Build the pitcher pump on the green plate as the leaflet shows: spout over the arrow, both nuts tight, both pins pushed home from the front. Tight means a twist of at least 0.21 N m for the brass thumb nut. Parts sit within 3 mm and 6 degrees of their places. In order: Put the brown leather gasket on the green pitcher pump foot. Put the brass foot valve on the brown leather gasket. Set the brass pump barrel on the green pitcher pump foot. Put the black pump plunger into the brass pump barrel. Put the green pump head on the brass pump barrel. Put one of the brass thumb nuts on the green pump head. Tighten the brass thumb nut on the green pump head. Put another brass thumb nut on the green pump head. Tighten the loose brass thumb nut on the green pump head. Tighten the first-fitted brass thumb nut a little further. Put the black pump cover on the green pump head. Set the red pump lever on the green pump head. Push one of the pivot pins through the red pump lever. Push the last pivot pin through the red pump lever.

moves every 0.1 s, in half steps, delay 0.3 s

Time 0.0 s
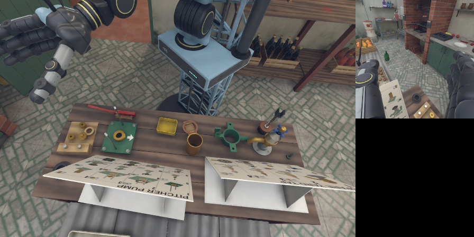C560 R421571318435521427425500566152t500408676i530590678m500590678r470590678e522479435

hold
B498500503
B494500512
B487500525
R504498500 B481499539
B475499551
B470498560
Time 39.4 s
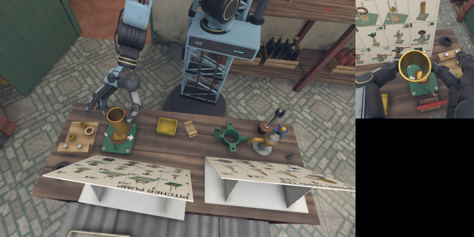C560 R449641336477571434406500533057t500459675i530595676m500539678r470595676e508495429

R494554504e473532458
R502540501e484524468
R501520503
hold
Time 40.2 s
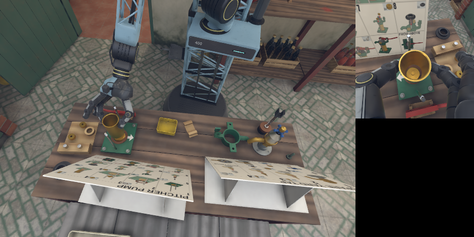C560 R443657338475571434406499534057t500459675i530595676m500539678r470595676e497504420

R502500501
R503508499503500499500
R501514498
R501520498
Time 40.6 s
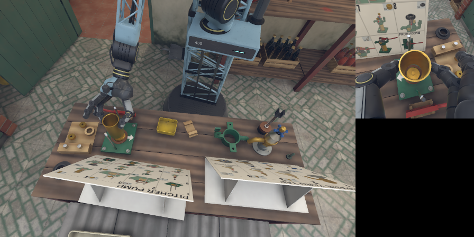C560 R443657338475571434406499534057t500459675i530595676m500539678r470595676e497504420

R500524500
R501528503
R501526503
R502520501
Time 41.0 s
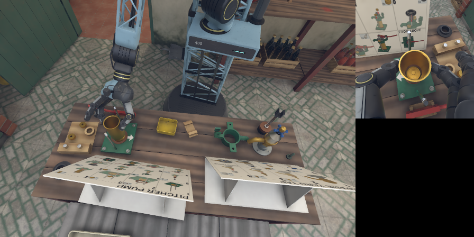C560 R443661337476572435406499534057t500459675i530595676m500539678r470595676e495507417

R500514500
R500508500
R501504503
hold
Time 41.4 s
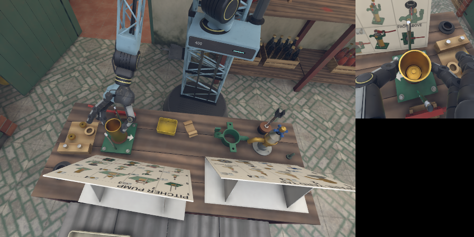C560 R443666337476572434406499534057t500459675i530595676m500539678r470595676e493510414

hold
hold
hold
hold
R500500500t500515497m500477495
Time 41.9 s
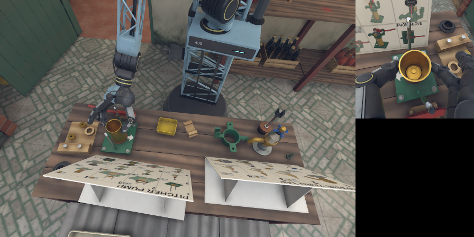C560 R443667337476571434406499534058t500458675i530595676m500540678r470595676e493511413

Rt500499500m500499500
Rm500501500
hold
Rt500500499
Rt500499500m500500499
Rt500495500i500502499m500504500r500502499
Rt500491500i500515492m500508500r500514493
Ri500517491r500520489
Rt500496500i500516490m500504500r500516490
Ri500515489m500501500r500515489
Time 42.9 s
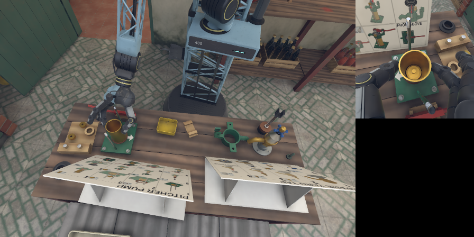C560 R443667337476571434406499534069t500453675i530599674m500545678r470599674e493511413

Ri500513490r500511492
R500500500r500508494
Ri500505496r500504497
hold
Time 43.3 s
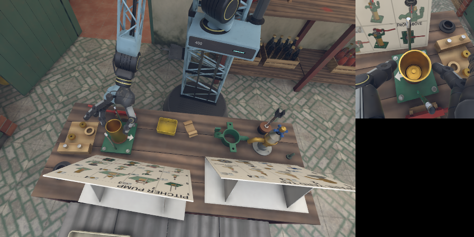C560 R443667337476572435406499534077t500449675i530619661m500549678r470621660e493511413

hold
R500488500
R500476500
R500454500
R502434501t500502500m500498500
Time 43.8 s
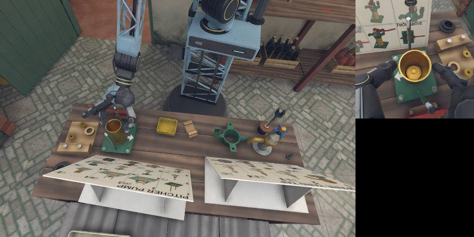C560 R443667337476572434406499534077t500449675i530624657m500549678r470624658e493511414

R502412501500502500500t500506500m500495500
R502400501501506498500t500509500m500491500e557442561
R509398500501510498500t500511500m500489500e565444558
R518404500500512500500t500512500m500489500
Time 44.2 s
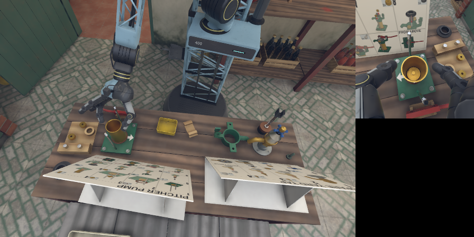C560 R443655338475571435406499535074t500450675i530624657m500547678r470624658e498503422

R539422503500514500500t500511500m500489500
R558444504500514500500t500511500m500488500
R572470502500514500500t500511500m500489500
R576490503500514500500t500503500m500495499e571480496
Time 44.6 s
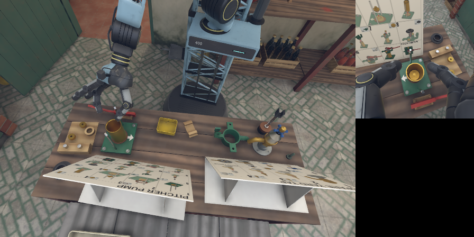C560 R447636338470572437409500543049t500463675i530624657m500535678r470624658e513492432

R576500503500512500500t500512497i500495504m500482494r500497502e560486495
R578502504502512501500t500501500i500501500m500498500r500501499e556488498
R578502504502512501500m500501501r500502498e554488499
R580504505500512500500t500509498i500498502m500490497r500502498e551490500
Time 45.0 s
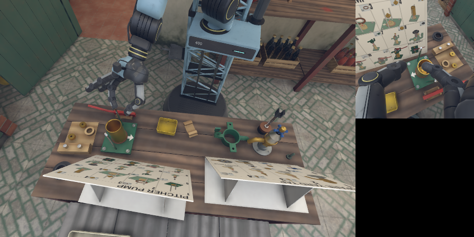C560 R461632339464571440414500551027t500472675i530623658m500522676r470623659e527488433

R578504504500512500500t500499501i500501499m500503501r500503497e546492502
R578502504500512500500t500502500i500501500m500497500e542492505
R580502505500512500500t500497502i500502498m500508503e537492507
R581504506500512500500i500501499r500505496e531494506
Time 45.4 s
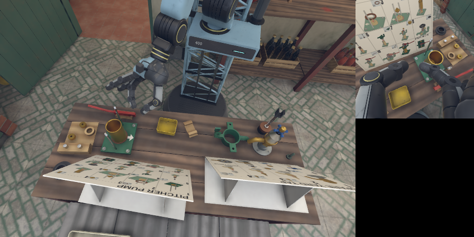C560 R477632340459571443418500558014t500477674i530622659m500515675r470620661e538485433

R581504506500512500500m500505501e531496504
R587504504500512500500i500504496r500504496
R598504505500514500500
R608506505500516500500r500501499
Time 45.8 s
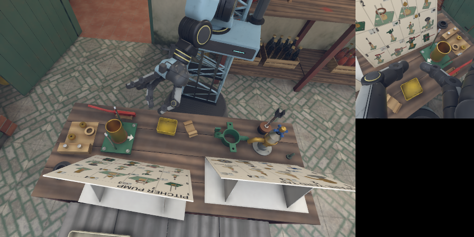C560 R493633341455571446423500564025t500474676i530622660m500522678r470623658e544484434

R614506508500516500500
R616506507502516501500
R616504507501518498500
R619506506501518498500
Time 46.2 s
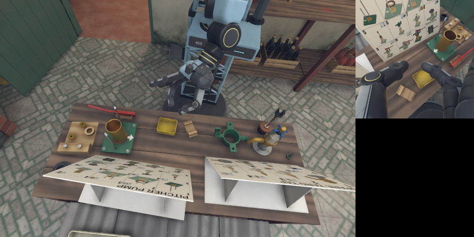C560 R514634343449571451430500572026t500474676i530622660m500524678r470625656e553484433

R616506507500518500500
R617506505500518500500
R617506505500518500500
R617506505501516498500
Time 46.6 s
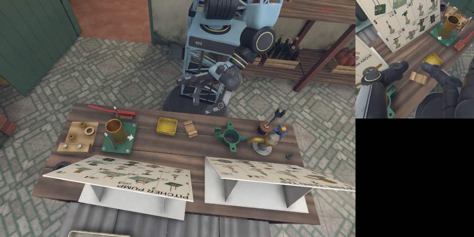C560 R537635345444571458440500580026t500474676i530622659m500524678r470625657e561485429

R618506503501516498500
R618504503500518500500
R618504503500518500500
R616504503500518500500
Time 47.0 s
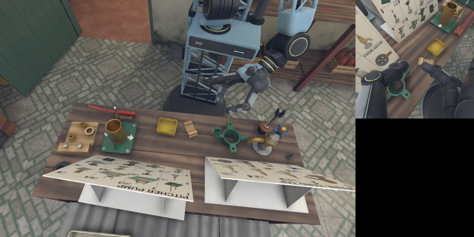C560 R561635347439571464449500586026t500474676i530622659m500524678r470625657e569488422

R616506503500518500500
R616506503500518500500
R618506503500516500500
R615504506498516499500
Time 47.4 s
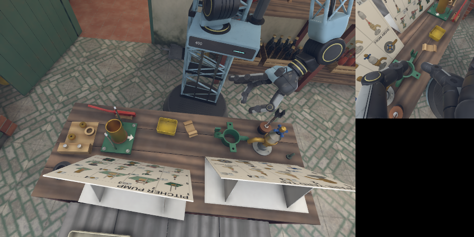C560 R584636348435571473461499592026t500474676i530622659m500524678r470625657e579494413

R615506506498516499500
R614508504500518500500
R611510504500518500500
R600520504500518500500
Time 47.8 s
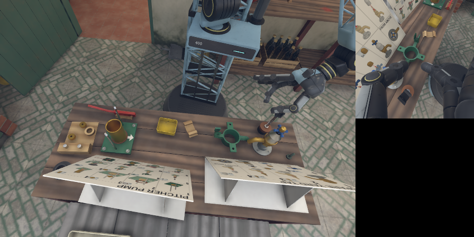C560 R608637350432571480471500596026t500474676i530622659m500524678r470625657e590501405

R580538505500516500500
R559556502500516500500
R533566500500514500500
R515564501498512499500
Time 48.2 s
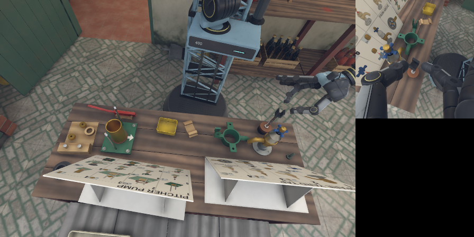C560 R628641351430570489484499599026t500474676i530622659m500524678r470625657e603512397

R503552499498508499500
R498536499
hold
R499504502501500498500
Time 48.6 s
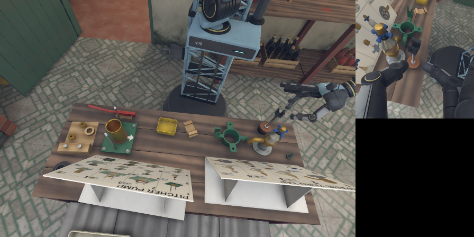C560 R633654352429570495493500600026t500474676i530622659m500524678r470625657e610521390

R500498500
hold
hold
hold
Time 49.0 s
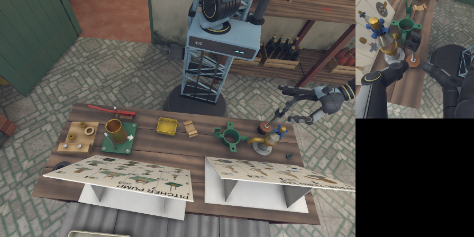C560 R633656352429570495493500600026t500474676i530622659m500524678r470625657e610523389

R489504499t500501500i500503497
R479508497i500504496m500499500
R463514493
R454518494
R453520495498498499500
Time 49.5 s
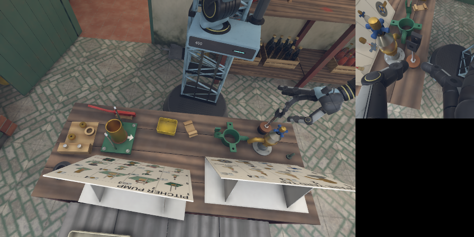C560 R631657351429571495493500600025t500475676i530622660m500524678r470625657e609522389

R460518496
R472512498
R481508498
R491504500
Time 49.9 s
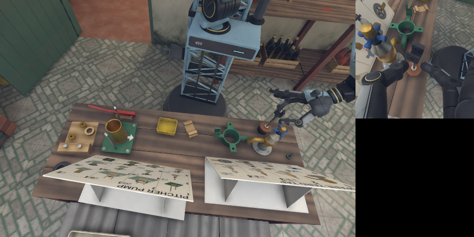C560 R622660350430571494492501600024t500475676i530622660m500523678r470625657e606522388

hold
hold
R500500500t500502500i500503497m500499500
Rt500505500m500496500
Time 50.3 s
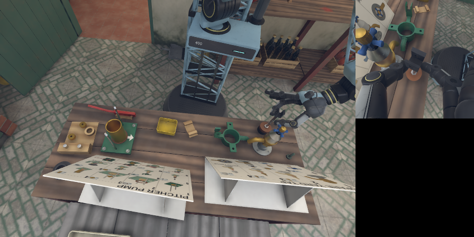C560 R620662350430571494492501600024t500475676i530622660m500523678r470625657e605521387

Rt500505500m500496500
Rt500505500m500496500
Rt500505500m500496500
Rt500505500m500496500
Rt500505500m500496500
Rt500501500m500496500
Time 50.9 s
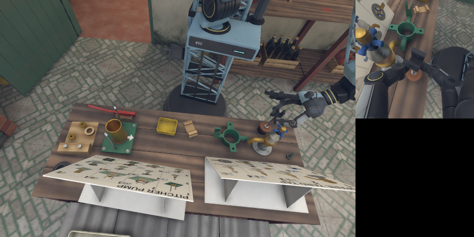C560 R620662350430571494492501600015t500481676i530621661m500519678r470625657e605521387

Rm500496500
Rt500506498m500494498r500499501
Rt500517493i500501499m500480490r500494505
Rt500526487i500497503m500467481r500493506
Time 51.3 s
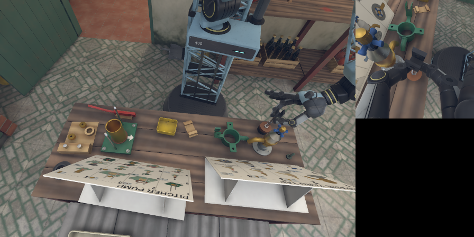C560 R620662350430571494492501600007t500483676i530621661m500514678r470625657e605521387

Rt500527486i500493505m500463478r500493506
Ri500492506m500462478r500492506
Ri500492506r500492506
Ri500492505r500492506
Ri500494504r500492505
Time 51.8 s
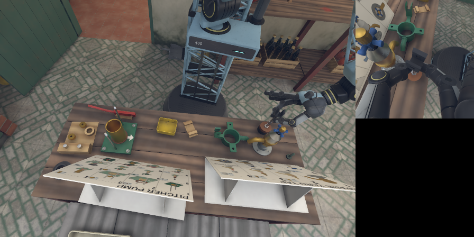C560 R620662350430571494492501600003t500487675i530615665m500513677r470618663e605521387

Rr500492505
R500494500i500496502r500494504
R500488500i500497502r500493504
R499472502500496500500i500497502r500496502
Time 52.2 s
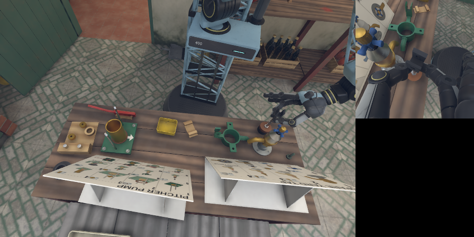C560 R620662350430571494492501600003t500487675i530607671m500513677r470607670e605521387

R497452501500492500500i500497501m500462477r500498501
R488432501500486500500i500499500r500498501
R471422500500482500500i500499500
R448422497500476500500i500497501
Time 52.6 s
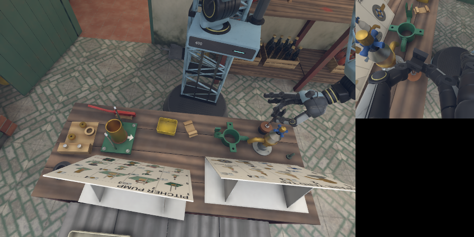C560 R620659350430571493490500600003t500487675i530603673m500513677r470600674e603518390

R426430493500472500500
R409438492501470503500i500496502r500499500
R398444491501470503500i500496502
R394450489500470500500r500498500
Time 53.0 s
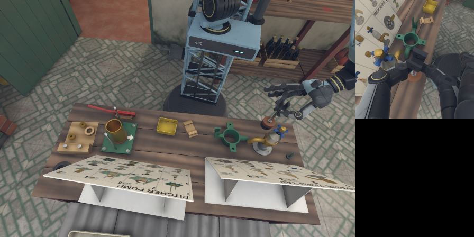C560 R613644349432571483476500597003t500487675i530600674m500513677r470599675e593505401

R392454486500470500500r500497501
R391458483500470500500
R391464479499470502500
R389470473499470502500
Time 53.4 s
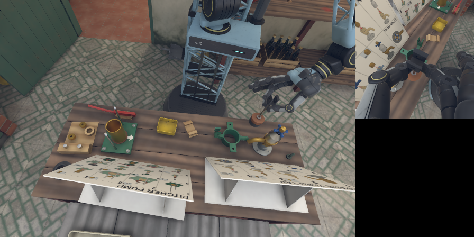C560 R592634346437571469456500590003t500487675i530595676m500513677r470597675e578493415

R389474469500470500500
R388478466500470500500
R388478466500470500500
R386478465500470500500
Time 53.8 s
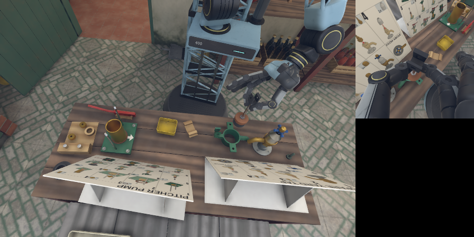C560 R570627341444571457438499578003t500487675i530595676m500513677r470595676e567485429

R386478465498470499500
R389478469498470499500
R393480473497472501500
R404482478499474502500
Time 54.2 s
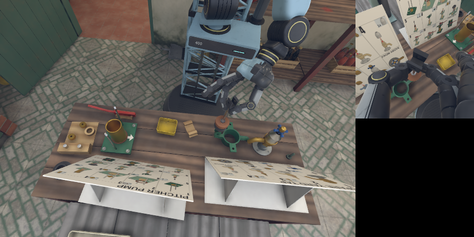C560 R548624333455571447423499564003t500487675i530595676m500513677r470595676e559482439

R424488488500480500500
R441490494498486499500
R451492496498488499500
R451494496500488500500
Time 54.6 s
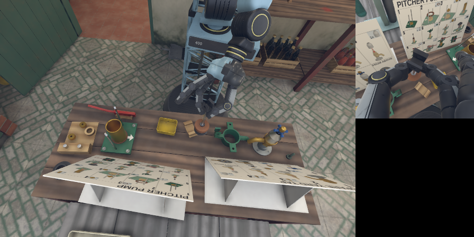C560 R528621328466571439412499548003t500487675i530595676m500513677r470595676e554481444

R452494499500488500500
R459496502500490500500
R464496505497490501500
R466496506497490501500
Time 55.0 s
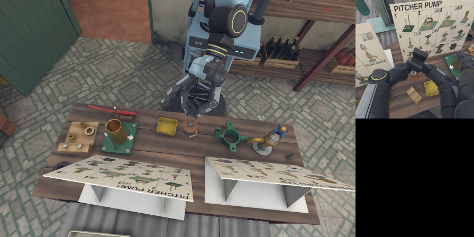C560 R518620327472571436408499540003t500487675i530595676m500513677r470595676e550481445

R464498505500492500500
R464498505500492500500e482502500
R467498504500490500500e479502501
R466498506500490500500e476502504
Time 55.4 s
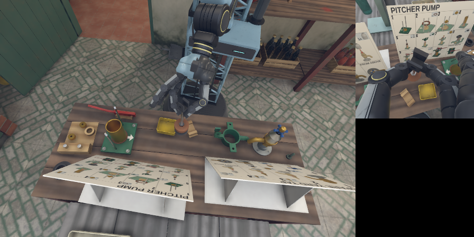C560 R510619328476571433406499533003t500487675i530595676m500513677r470595676e546481446

R462496506500490500500e473504505
R463496507500490500500e473504505
R466496506500490500500e472504507
R465498508500492500500e471504506
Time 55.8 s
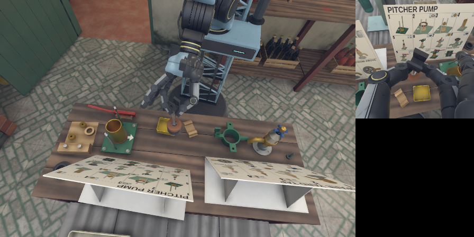C560 R503620329480571433404499527003t500487675i530595676m500513677r470595676e541482446

R463500507500492500500e471506504
R463498507500490500500e471506504
R457498506500488500500e466508506
R450496507500486500500e462508504
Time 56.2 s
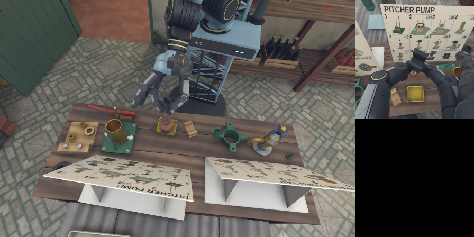C560 R496619330484571431402499521003t500487675i530595676m500513677r470595676e536482447

R444500511500486500500e459510502
R444498511500486500500e462510502
R435498511500484500500e461512494
R421496513500480500500e457516488
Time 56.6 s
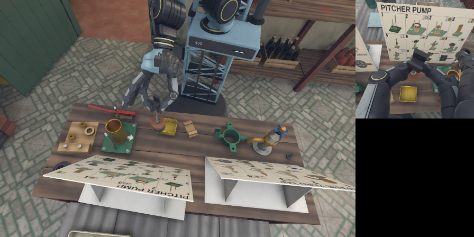C560 R487619331490571430401499513003t500487675i530595676m500513677r470595676e528484448

R406498515500476500500e445520485
R395498516500472500500e429526486
R388500517500470500500
R389506520500470500500
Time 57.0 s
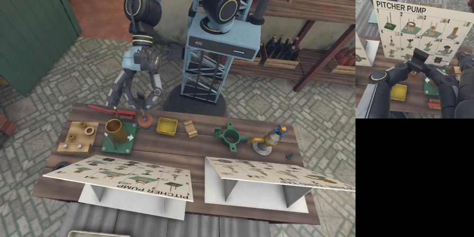C560 R473619333499571430400499500003t500487675i530595676m500513677r470595676e519487446

R401516517500472500500
R423524512500476500500
R446530507500480500500e431540487
R471530504500486500500e448532493
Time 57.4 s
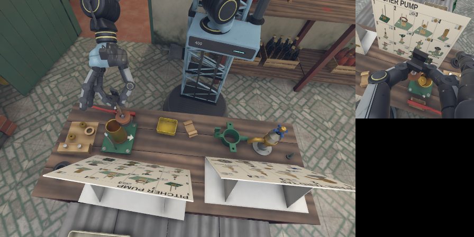C560 R452620336514571431402500480003t500487675i530595676m500513677r470595676e502494442

R488526503499490502500
R499514502499496502500
hold
R502498501
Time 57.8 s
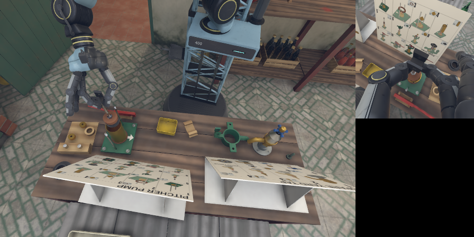C560 R442626338523571434406500467003t500487675i530595676m500513677r470595676e491501440

hold
hold
hold
R500502500
